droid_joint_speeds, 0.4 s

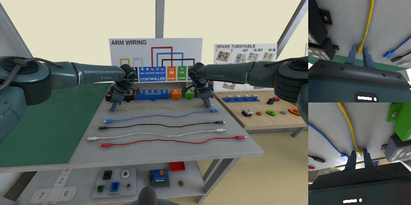R joints 105 25 -123 63 -89 89 -56, 590 -317 15, 0 -48 -88, 100 -1 0, 22. L joints 104 10 -121 59 -83 93 -45, 581 186 15, 0 47 -88, -100 -2 -1, 22. Torso joints 233. Base. Camera 115 -4 377, 81 -4 -58, -5 -100 0

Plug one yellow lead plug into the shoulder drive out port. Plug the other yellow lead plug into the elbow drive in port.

[0.00, 0.01, 0.00, 0.01, 0.00, -0.01, 0.00, 1.00, -0.01, -0.02, 0.00, -0.04, 0.00, 0.01, -0.02, 0.99, -0.001, 0.000, 0.000, 0.000]
